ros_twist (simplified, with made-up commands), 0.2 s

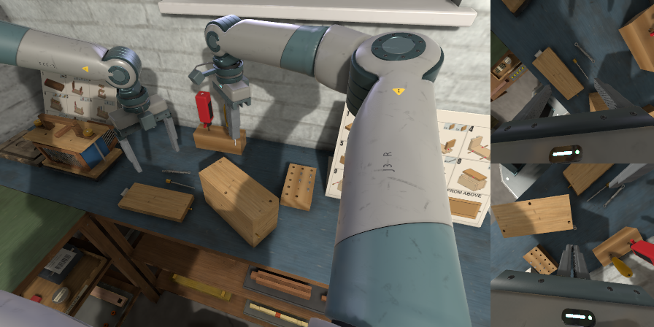R 650 46 207, 0 0 -100, 71 70 0, 6. L 538 246 168, 0 0 -100, 87 -50 0, 109. Base. Camera 131 -166 636, 67 24 -70, 30 -95 -4

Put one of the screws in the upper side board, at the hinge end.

right_twist: {linear: {x: -0.003, y: 0.004, z: 0.001}, angular: {x: 0.00, y: 0.00, z: 0.00}}
right_gripper: {position: 0.000}
left_twist: {linear: {x: 0.002, y: 0.002, z: -0.002}, angular: {x: 0.00, y: 0.00, z: 0.00}}
left_gripper: {position: 0.109}
cmd_vel: {linear: {x: 0.000, y: 0.000}, angular: {z: 0.00}}
